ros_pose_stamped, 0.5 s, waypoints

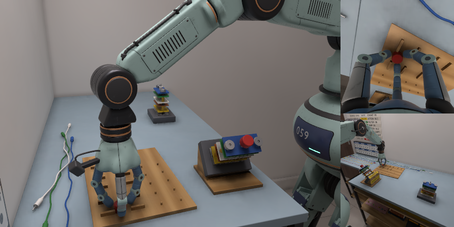R 660 108 28, 0 0 -100, -2 -100 0, 32, tips 0 -24 147, 20 12 146, -21 12 147. Base. Camera 708 654 405, -26 -91 -32, -96 28 0
pose: {position: {x: 0.6601, y: 0.1085, z: 0.0280}, orientation: {x: -1.000, y: 0.008, z: 0.000, w: 0.002}}
gripper: {position: 0.0321}
thumb: {thumb_x: 0.0000, thumb_y: -0.0241, thumb_z: 0.1469}
index: {index_x: 0.0204, index_y: 0.0117, index_z: 0.1464}
middle: {middle_x: -0.0212, middle_y: 0.0121, middle_z: 0.1468}
base: {forward: 0.0000, left: 0.0000, turn_left: 0.000}

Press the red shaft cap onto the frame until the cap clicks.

pose: {position: {x: 0.6598, y: 0.1084, z: 0.0282}, orientation: {x: -1.000, y: 0.007, z: 0.000, w: 0.002}}
gripper: {position: 0.0204}
thumb: {thumb_x: 0.0000, thumb_y: -0.0171, thumb_z: 0.1469}
index: {index_x: 0.0164, index_y: 0.0097, index_z: 0.1464}
middle: {middle_x: -0.0162, middle_y: 0.0091, middle_z: 0.1468}
base: {forward: 0.0001, left: 0.0000, turn_left: 0.000}
